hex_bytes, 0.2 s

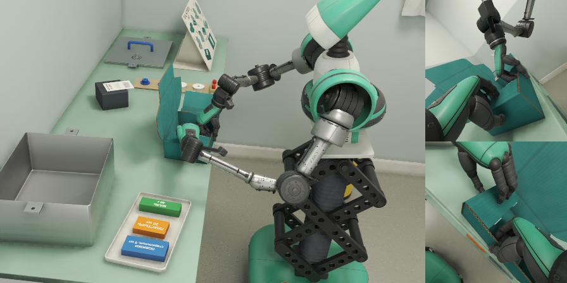R 65 957 1556, 26 96 2, -96 26 -12, 0, tips 18 38 123, 21 51 123, 4 48 122, -12 49 121, -28 52 110. L -15 925 1467, -14 80 58, -1 58 -81, 41, tips 13 -15 124, 20 -72 125, 4 -72 125, -12 -66 122, -28 -69 109. Base. Camera 1814, 4 53 85, 100 -7 0

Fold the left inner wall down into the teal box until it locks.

800800800800800800FFF8008008008008008008008008008008008008008008007E68198366A97BF8CABC9800800800800800800800800800800800800800800800800800800
